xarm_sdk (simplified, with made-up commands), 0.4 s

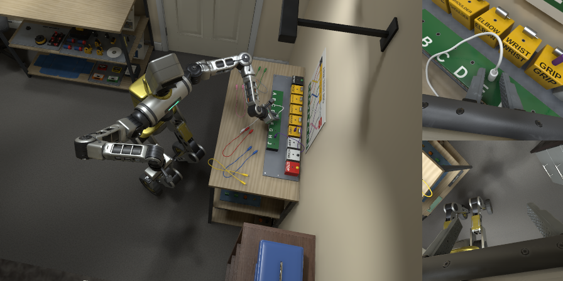R 339 -318 335, 0 0 -100, 0 -100 0, 110. L 481 460 61, 39 66 -64, 86 -51 0, 26. Base. Camera 836 -627 1634, -30 39 -87, 77 64 3
right.set_servo_cartesian([339.1, -318.2, 335.1, -180.0, 0.0, 0.0])
right.set_gripper_position(850)
left.set_servo_cartesian([481.5, 460.5, 61.4, 179.9, -50.4, 59.7])
left.set_gripper_position(198)
base.move(0.0, 0.0, 0.0)

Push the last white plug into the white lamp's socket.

right.set_servo_cartesian([339.0, -318.3, 334.9, -180.0, 0.0, 0.0])
left.set_servo_cartesian([456.4, 417.8, 108.4, 179.8, -42.2, 61.8])
